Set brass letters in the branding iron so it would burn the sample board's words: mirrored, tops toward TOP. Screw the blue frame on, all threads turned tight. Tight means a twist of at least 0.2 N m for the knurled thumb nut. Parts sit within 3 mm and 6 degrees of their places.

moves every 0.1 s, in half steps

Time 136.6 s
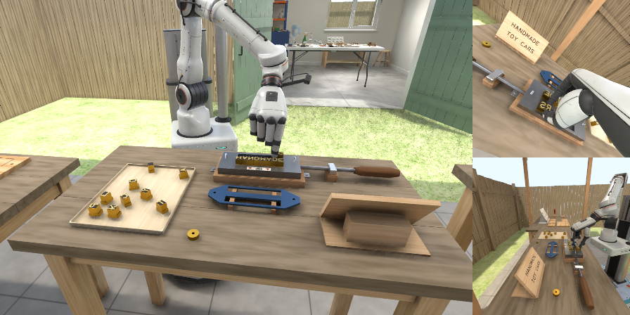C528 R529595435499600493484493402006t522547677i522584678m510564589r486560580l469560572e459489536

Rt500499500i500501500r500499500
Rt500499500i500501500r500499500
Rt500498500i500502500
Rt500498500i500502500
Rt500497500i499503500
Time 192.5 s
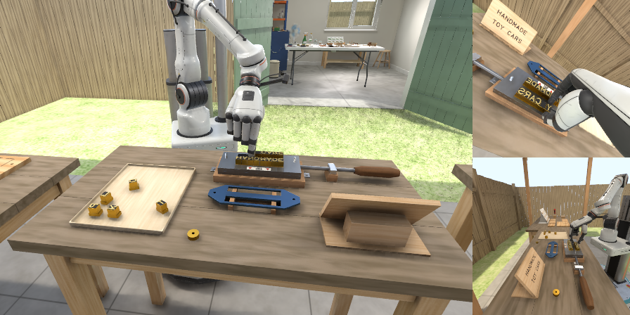C528 R512595438498600493484493401012t522543676i522591679m510562597r486559587l469557578e449489545

R494472500500502500500t500497500i500502499m499500507r500500503l501499506
R470464492500510500500t500493500i500506499m499500507r500500503
R439466480500522500500r500500503
R409476469502532499500m500500502l501500502
R394490464502538499500r500499502
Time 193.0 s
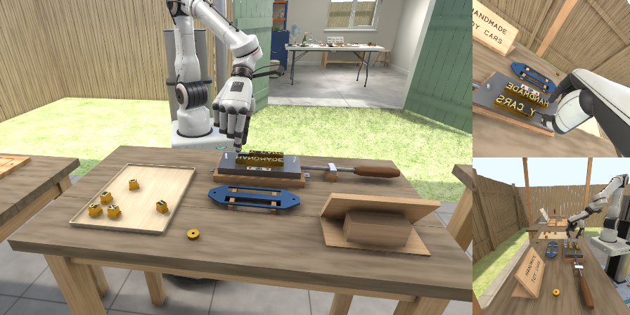C528 R500587434498600494470493405021t521537676i522596678m509562605r486558593l470556584e447489548

R384500461500542500500
R380502460500544503500
R377502459500544503500
R377502459500544503500
R377502459498544504500
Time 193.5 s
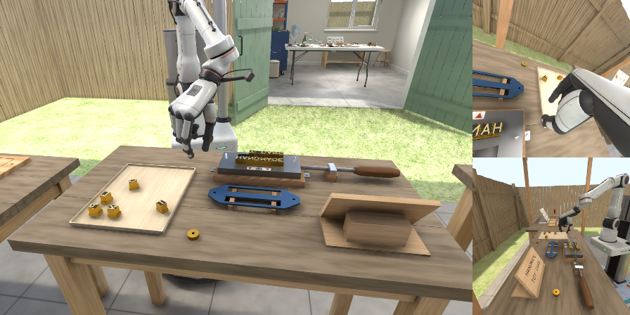C528 R468587423497600496435495424021t521537676i522596678m509562605r486557594l470556585e450489544

R380500460498544504500
R380500460498544504500
R383502460500542503500
R394506464500538503500
R403512469498536504500
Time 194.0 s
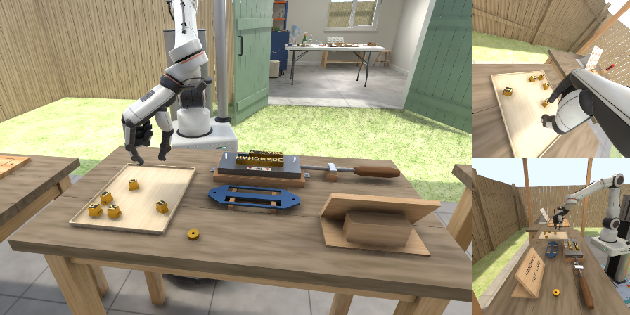C528 R437588413496600498411496454021t521537676i522596678m509562605r486557594l470556585e452490531

R430522478498526504500
R454530486498516504500
R479528494497508503500
R493524498
R500512500
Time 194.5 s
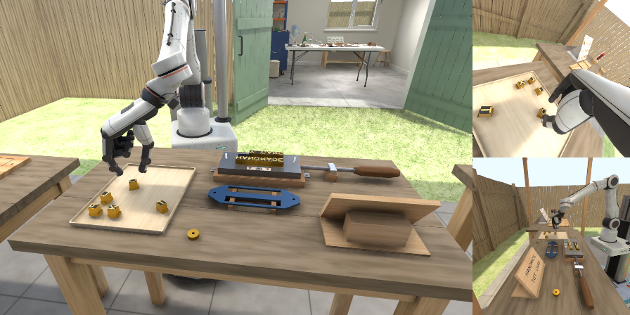C528 R426595409495600497406495467021t521537676i522596678m509562605r486557594l470556585e452491522

hold
hold
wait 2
R500498503
hold
hold
